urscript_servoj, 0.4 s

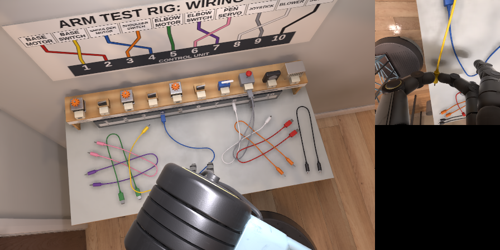R joints -49 59 -8 127 54 -7 2, 434 250 49, 14 -17 -98, 97 -18 17, 5, tips 0 -18 158, 30 94 177, 0 10 160, -30 94 176. Torso joints 765. Base. Camera 362 338 1157, 28 -8 -96, -27 -96 0
servoj([-0.8597, 1.0222, -0.1396, 2.2188, 0.9504, -0.1268, 0.0349])
rq_move(247)
set_thumb([0.000, -0.018, 0.158])
set_index([0.030, 0.094, 0.177])
set_middle([0.000, 0.010, 0.160])
set_ring([-0.030, 0.094, 0.176])
set_torso([0.765])
set_base([0.000, 0.000, 0.0000])

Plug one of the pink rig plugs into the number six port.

servoj([-0.6876, 1.0302, -0.0503, 2.2748, 0.8188, -0.2520, 0.0305])
rq_move(255)
set_thumb([0.000, -0.010, 0.154])
set_index([0.030, 0.095, 0.176])
set_middle([0.000, -0.003, 0.153])
set_base([0.000, 0.000, -0.0004])
